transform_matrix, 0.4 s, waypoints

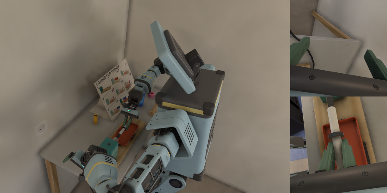R 320 -18 96, -6 62 -78, 100 0 -7, 14. L 380 398 149, 55 3 -83, 83 11 55, 110. Base. Camera -65 911 1135, 24 -76 -61, -90 -40 14
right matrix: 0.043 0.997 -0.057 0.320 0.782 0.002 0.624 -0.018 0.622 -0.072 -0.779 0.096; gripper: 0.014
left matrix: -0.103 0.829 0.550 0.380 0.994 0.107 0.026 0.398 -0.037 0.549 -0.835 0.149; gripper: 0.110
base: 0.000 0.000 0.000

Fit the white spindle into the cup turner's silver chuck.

right matrix: 0.112 0.985 -0.129 0.320 0.778 -0.006 0.628 -0.011 0.618 -0.171 -0.768 0.097; gripper: 0.000
left matrix: -0.103 0.829 0.550 0.380 0.994 0.108 0.025 0.399 -0.039 0.549 -0.835 0.149
